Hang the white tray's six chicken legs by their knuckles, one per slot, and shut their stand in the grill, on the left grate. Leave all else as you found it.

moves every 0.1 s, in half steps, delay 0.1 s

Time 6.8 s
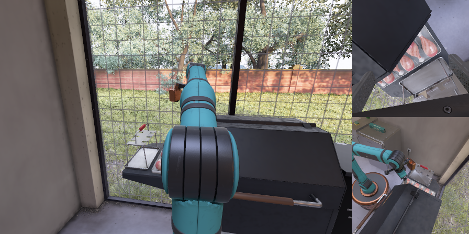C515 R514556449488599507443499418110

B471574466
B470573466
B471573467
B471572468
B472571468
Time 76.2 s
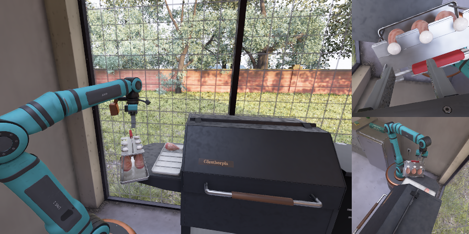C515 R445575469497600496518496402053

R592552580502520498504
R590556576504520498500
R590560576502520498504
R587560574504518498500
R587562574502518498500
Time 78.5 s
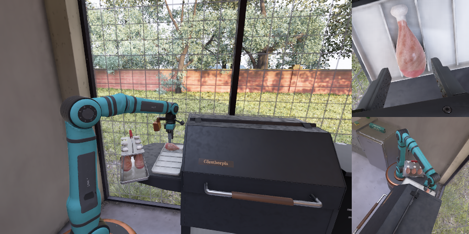C515 R493615509500600500484500401061

hold
R500508498
R500518498
R498534498
R498542498
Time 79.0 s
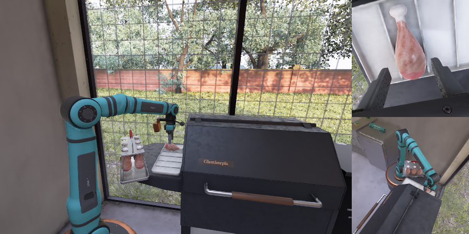C515 R493617509500600500484500401061

R498546498
R498546496
R500538498
R498530496
R500518498
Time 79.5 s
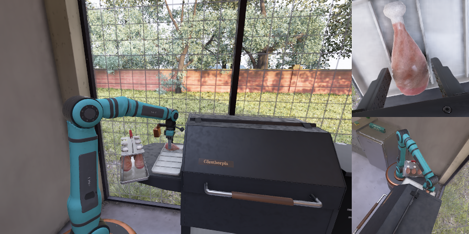C515 R493627509500600500484500401061

hold
hold
R498496498500498500497
R498496498500498500496
R498496498500500500497
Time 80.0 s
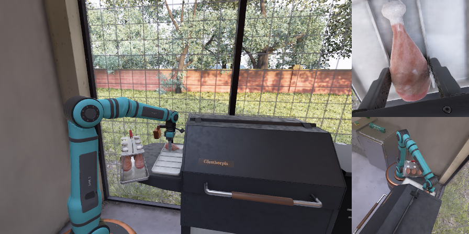C515 R493628509500600500484500401057

hold
R500498498500500500497
hold
R500498498500500500497
hold
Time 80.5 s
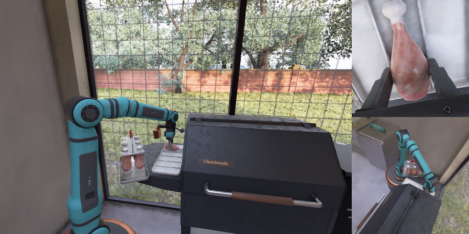C515 R493628509499600500484500401051

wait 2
R498488498502502500500
R496480498502508500500
R494474499502522500500
R492478499500534500500
R492484501500542500500
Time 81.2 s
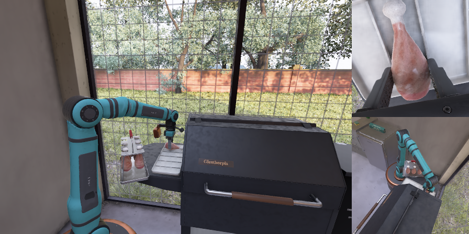C515 R493626509499600501477501403050

R490488501500544500500
R490492501500546500500
R490494501500546500500
R490496501500546500500
R490498501500546500500
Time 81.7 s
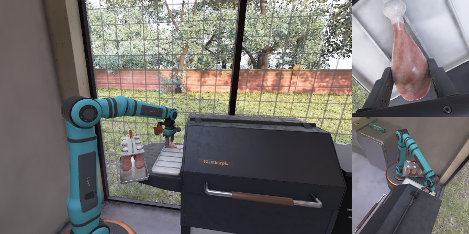C515 R491625510499600501446500416050

R490500501500546500500
R490502501502544500500
R490508501502540500500
R492514501502534500500
R494516501500522500500
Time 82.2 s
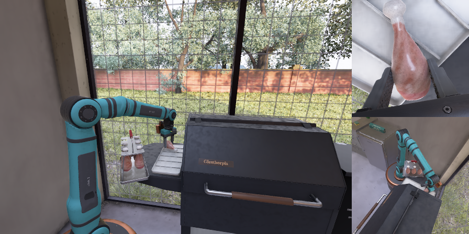C515 R489626511500600501421500438050

R498512498
R498506498
hold
R498498498500500498500
hold
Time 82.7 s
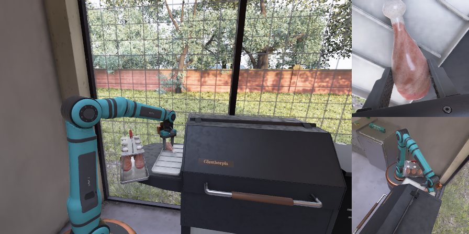C515 R489628511500600501417500444050

hold
R500496498500500500512
R500492498
R500484498
R498474496
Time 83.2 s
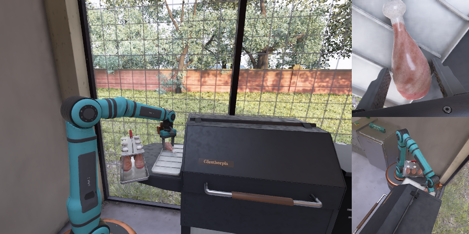C515 R489628511500600501417501444062

R501460492502500500500
R506450483504500500481
R524450461508500499500
R539458437512502499482
R551472417516502498500
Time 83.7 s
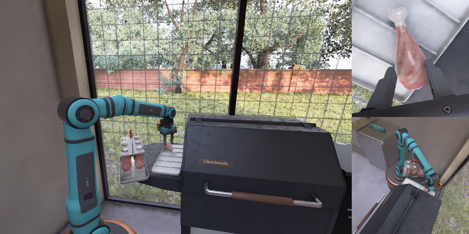C515 R490620509500600503417502444043

R552484415516502496500
R541498437512500497500
R524510461
R510512485
hold
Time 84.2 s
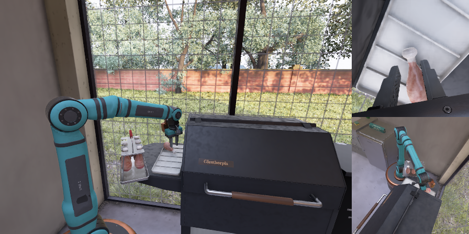C515 R499618494502599512417508445032

hold
R498498498502500500500
hold
hold
hold
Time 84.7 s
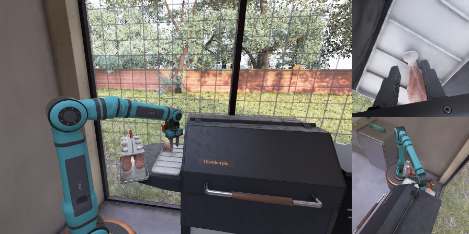C515 R500619493502599513417509445032

R500506498498500498500
R502516498498498496500
R502528498495498495500
R502536498495498495500
R500540500498498496500
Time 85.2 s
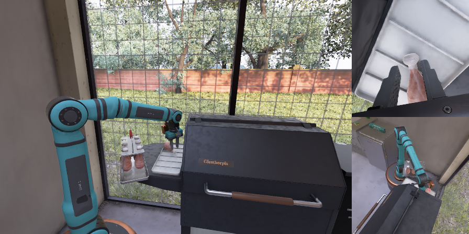C515 R500623493504599511417510444032

R500540500
R500534500
R500526500
hold
hold
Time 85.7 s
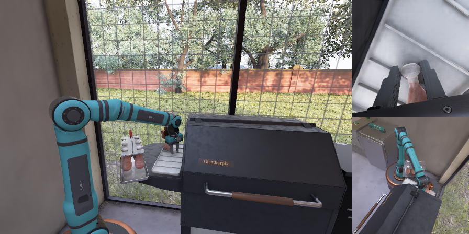C515 R501630494505599510418510444032

hold
R498498498500500500490
hold
hold
R500498498
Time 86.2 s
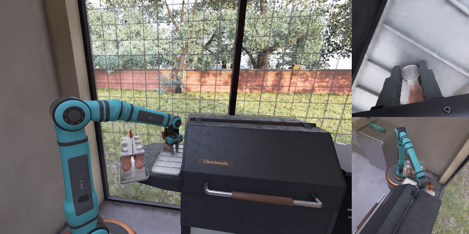C515 R500631494505599510418510444025

hold
hold
R498484498500500500509
R496464500
R493432507
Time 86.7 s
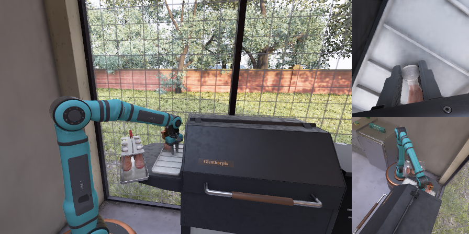C515 R500629494505599510418510444026

R488406514
R477390529500498500500
R467386542500496500500
R459390557498488498500
R449398563498480498500
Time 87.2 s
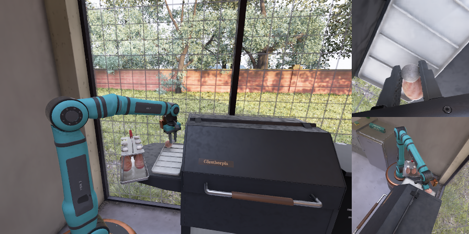C515 R496608501505599510420510441026

R430412555496470498500
R410428539496464498500
R391450511494462497500
R380468488494462497500
R374482471494462497500
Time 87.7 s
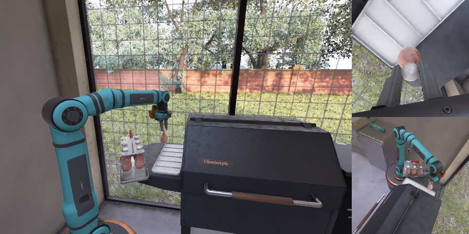C515 R476594508505600506437508423025

R373488465494462497500
R372490461496464497500
R372492461496464498500
R372492459496464498500
R374492459496464498500
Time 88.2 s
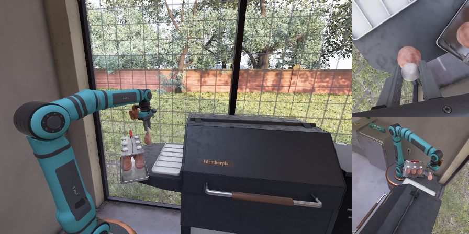C515 R449592501507600504461506408025

R374492459498462498500
R372492459498462498500
R372494457500462500500
R375494452500462500500
R384494439500462502500
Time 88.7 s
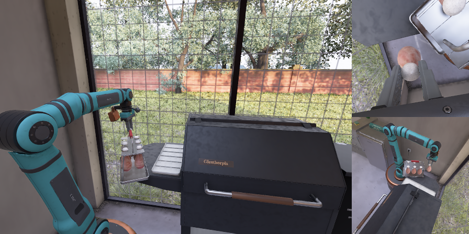C515 R422591493508600504488505401025

R396496424498460502500
R426500402496458498500
R462504386493456495500
R507506388495460491500
R539510407496464486500
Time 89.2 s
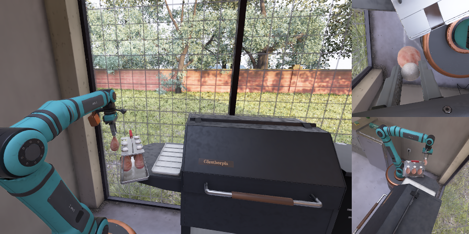C515 R408591475509600504517503401025

R549510440498474486500
R543508469501482488500
R527504489
hold
hold
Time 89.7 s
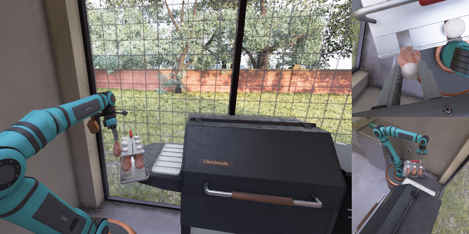C515 R416592465516599506532500405025

hold
hold
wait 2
R498500504
hold
hold
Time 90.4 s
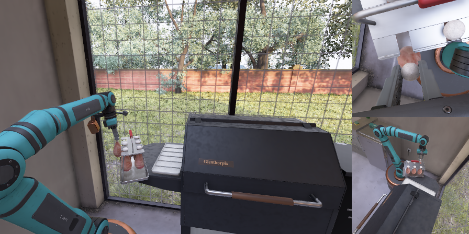C515 R417593465516599506532500405025

hold
hold
R502498502496500502500
R509498505493500507500
R517498508491500507500
R525498509491500507500
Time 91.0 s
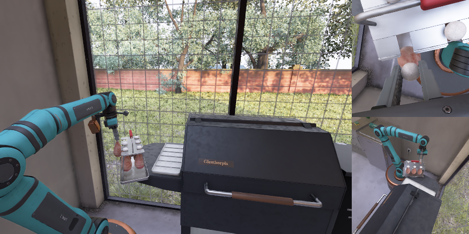C515 R418593465513599503532499405025

R529498511
R534498512
R532500512
R529502511
R521508508
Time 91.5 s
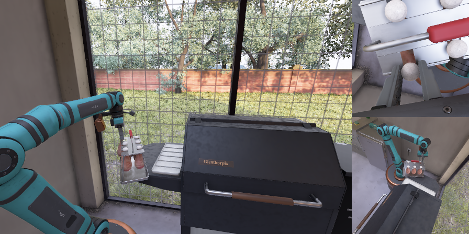C515 R424593467511599500533497406025

R511512505
hold
hold
hold
hold
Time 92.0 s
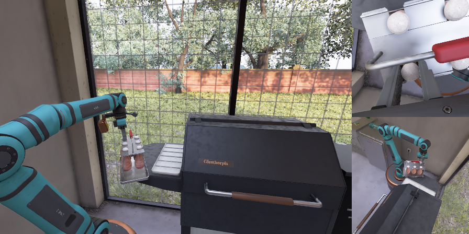C515 R427595468511599500533497406025

hold
R500498502500500500511
hold
R500486500
R498470498
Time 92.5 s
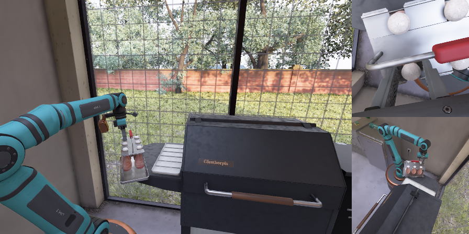C515 R427595469511599500533497406036

R495440493500506504500
R494420487503512510500
R500418480508520519500
R507430475511526525500
R517448474514530529500
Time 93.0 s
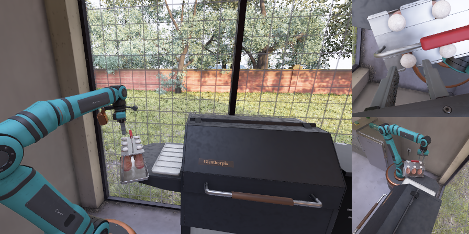C515 R426583467506600502527500404036

R523458475514532529500
R530466478514534529500
R534470478513534527500
R540476479513534527500
R542480481515534526500
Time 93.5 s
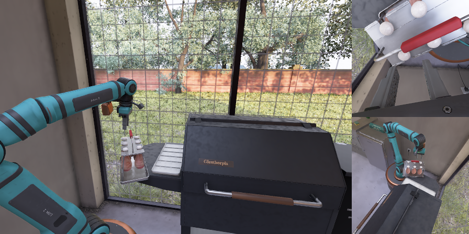C515 R433573461484598515499515401036

R546484482515534528500
R546488482515532528500
R548494482515532528500
R548500482515532526500
R548506480515532526500
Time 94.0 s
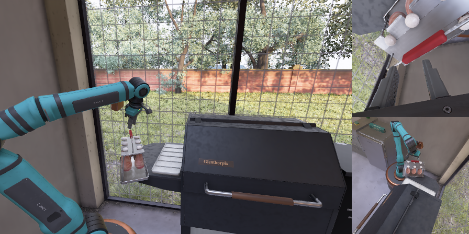C515 R443570457469590532471523407036

R546510480515532526503
R546514478515532528500
R544516479515532528500
R544518479515532528500
R544520477515532528500
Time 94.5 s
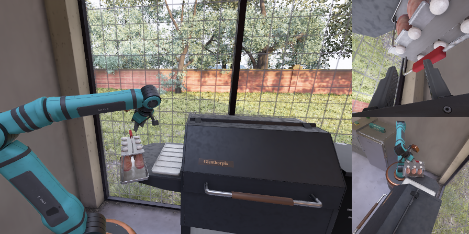C515 R453573452461577551445525421039

R544520477517532528500
R546520476517532528500
R546520476517532528500
R545520474517530528500
R545520474517530528500
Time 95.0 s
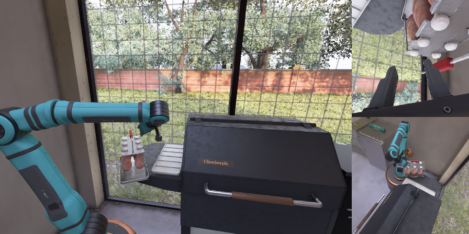C515 R462577448461562568425521438039

R547520474517530528503
R547520474518530530500
R547518472517530528500
R547520472517530528500
R547518472517530528500
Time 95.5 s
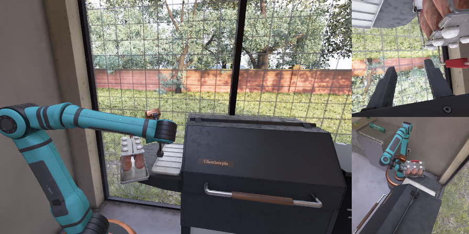C515 R472582442467543584409509459042

R539516475515526524500
R532512480512520519500
R517506488507512511500
hold
hold
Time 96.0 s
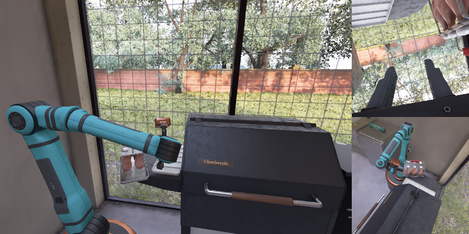C515 R481585437476529593403497476042

hold
hold
R509504495503506506500
R521508487507514511500
R536514478513522521500
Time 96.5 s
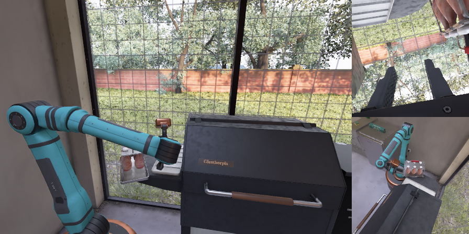C515 R482585436478527594403495478042

R543516473517526524500
R549520468519528528500
R553522468519530528503
R552522466520530530500
R552520466519530528500
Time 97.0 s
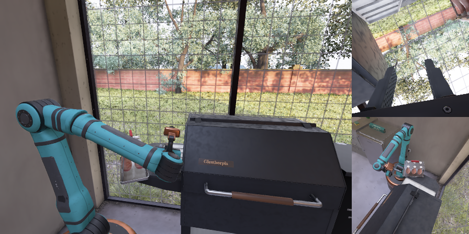C515 R492590430493512599403478496045

R552522466520530530500
R552520466519530528500
R552522464520530530500
R552522464519530528500
R552524464520530530500
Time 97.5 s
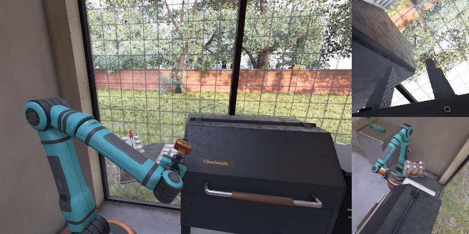C515 R504595422515497599411456512045

R552524464519530528500
R554524461520530530500
R554524459519530528500
R552524460521530528500
R554526459521530528500
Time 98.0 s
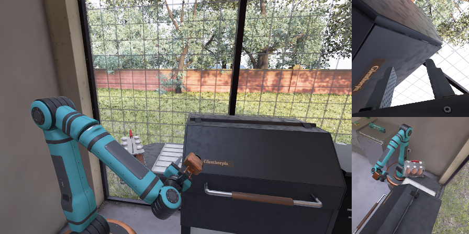C515 R514600415535489593425437521045

R554528459522530530500
R553526457520530530500
R551526458520530530500
R551526458522530530500
R551528458522530530500
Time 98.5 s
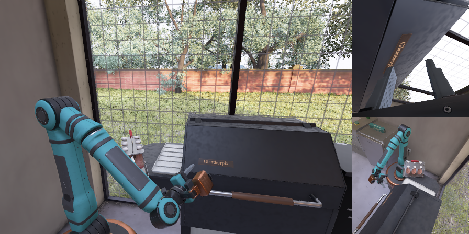C515 R527607404559485579448418524045

R551528456521530528500
R551530456521530528500
R551530456521528528500
R551532456522528530500
R551532456522528530500
